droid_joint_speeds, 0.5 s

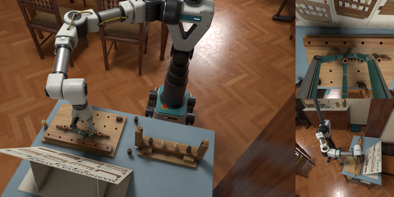R joints 101 54 -101 70 -85 82 -44, 650 -376 832, 3 1 -100, -52 -85 -2, 18, tips 0 -11 198, 12 6 198, -18 11 199. Torso joints 261. Base. Camera 1143 -52 1758, -63 -8 -77, -18 98 5

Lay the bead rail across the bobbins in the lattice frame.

[0.08, 0.02, 0.03, 0.06, 0.00, 0.10, 0.04, 0.98, 0.000, -0.002, 0.002, 0.000, 0.002, 0.001, 0.000, 0.000, 0.000, 0.000, 0.000, 0.000, 0.000]
